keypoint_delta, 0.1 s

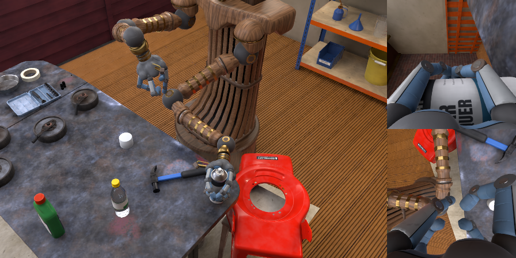R -131 1040 1284, 37 93 -4, -92 37 10, 15, tips 0 0 178, 34 0 132, 0 34 132, -34 0 132. L 91 1226 841, -21 3 -98, -68 71 17, 3, tips 0 10 170, 9 1 170, 0 -12 170, -10 1 169. Camera 2064, 0 71 71, 100 0 0

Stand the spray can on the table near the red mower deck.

R500500500504499500496502501t500500500i500500500m500499500r500500500 L501515496507499499501506501t504474478i473509480m505512493r519511487
